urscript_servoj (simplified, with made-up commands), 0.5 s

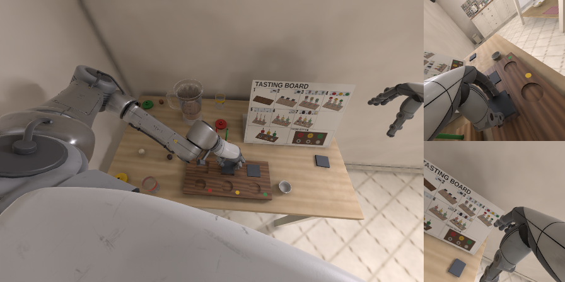R joints 31 64 -20 124 55 -81 39, 611 -343 333, 0 0 -100, 98 19 0, 104, tips 9 -10 133, 25 112 135, 6 113 135, -11 113 131. L joints 52 51 -101 125 19 -35 40, 411 59 64, 0 0 -100, -28 96 0, 39, tips 14 -25 133, 25 -78 135, 8 -82 135, -11 -47 60. Torso joints 923. Base. Head 21 58. Camera 119 25 727, 49 19 -85, 35 -94 0
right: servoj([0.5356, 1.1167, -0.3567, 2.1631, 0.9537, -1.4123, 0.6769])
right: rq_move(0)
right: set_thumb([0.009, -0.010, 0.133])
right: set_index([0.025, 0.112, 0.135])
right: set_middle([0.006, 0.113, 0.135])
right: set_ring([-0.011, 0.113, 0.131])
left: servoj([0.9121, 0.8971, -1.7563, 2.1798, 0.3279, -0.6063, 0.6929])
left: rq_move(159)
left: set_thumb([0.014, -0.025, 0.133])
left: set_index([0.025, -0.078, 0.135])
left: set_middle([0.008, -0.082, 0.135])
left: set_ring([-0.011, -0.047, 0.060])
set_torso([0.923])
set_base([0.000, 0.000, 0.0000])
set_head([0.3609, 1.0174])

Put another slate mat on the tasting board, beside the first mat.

right: servoj([0.5360, 1.1170, -0.3566, 2.1640, 0.9536, -1.4133, 0.6776])
right: set_middle([0.007, 0.113, 0.135])
left: servoj([0.8846, 0.8992, -1.7441, 2.1715, 0.2996, -0.6065, 0.6967])
left: rq_move(195)
left: set_thumb([0.016, -0.054, 0.123])
left: set_index([0.024, -0.066, 0.133])
left: set_middle([0.007, -0.067, 0.131])
set_base([0.000, 0.000, 0.0002])
set_head([0.3588, 1.0148])
